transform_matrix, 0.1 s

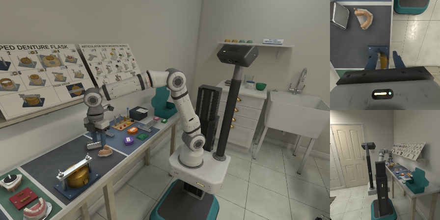R 472 -324 182, 0 -1 -100, -11 99 -1, 44. Base. Camera 872 263 645, -79 -46 -40, -52 85 4
matrix: -0.994 -0.108 0.003 0.472 -0.108 0.994 -0.005 -0.324 -0.002 -0.006 -1.000 0.182; gripper: 0.044
base: 0.000 0.000 0.000

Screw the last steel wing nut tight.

matrix: -0.994 -0.109 -0.001 0.465 -0.109 0.994 -0.003 -0.319 0.001 -0.003 -1.000 0.187
